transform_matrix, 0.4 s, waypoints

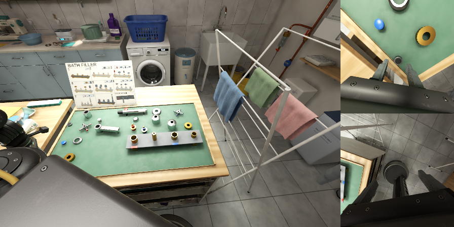R 340 -299 326, 0 0 -100, -42 -91 0, 110. L 128 699 52, 0 0 -100, -40 -92 0, 48. Base. Camera 123 34 651, 63 29 -72, 42 -91 0
right matrix: 0.905 -0.425 -0.004 0.340 -0.425 -0.905 0.000 -0.299 -0.003 0.002 -1.000 0.326; gripper: 0.110
left matrix: 0.916 -0.401 -0.004 0.128 -0.401 -0.916 0.001 0.699 -0.004 0.001 -1.000 0.052; gripper: 0.048
base: 0.000 0.000 0.000

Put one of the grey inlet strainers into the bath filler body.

right matrix: 0.905 -0.425 -0.004 0.340 -0.425 -0.905 0.000 -0.299 -0.004 0.002 -1.000 0.326
left matrix: 0.759 -0.651 -0.003 0.129 -0.651 -0.759 0.002 0.697 -0.004 0.000 -1.000 0.052
